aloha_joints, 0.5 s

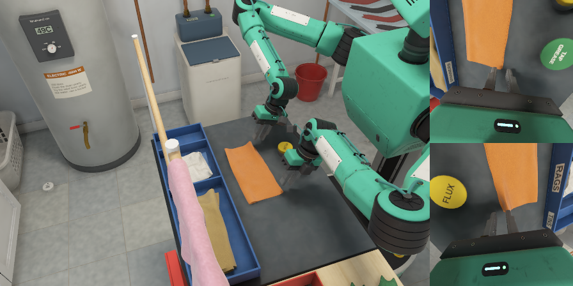R joints 108 40 -113 136 69 -75 9, 459 -139 47, 37 0 -93, 93 0 37, 21. L joints 104 30 -108 133 69 -78 16, 450 81 47, 37 -1 -93, -93 0 -37, 22. Torso joints 504. Base. Camera 828 675 923, -17 -68 -71, -96 29 -5
[1.820, 0.531, -1.891, 2.330, 1.207, -1.365, 0.281, 0.20, 1.878, 0.692, -1.970, 2.369, 1.199, -1.311, 0.165, 0.19, 0.504, 0.000, 0.000, 0.000]

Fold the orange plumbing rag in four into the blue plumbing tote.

[1.865, 0.557, -1.824, 2.247, 1.473, -1.359, 0.117, 0.26, 1.943, 0.700, -1.922, 2.285, 1.481, -1.311, 0.003, 0.27, 0.503, 0.000, 0.000, 0.000]
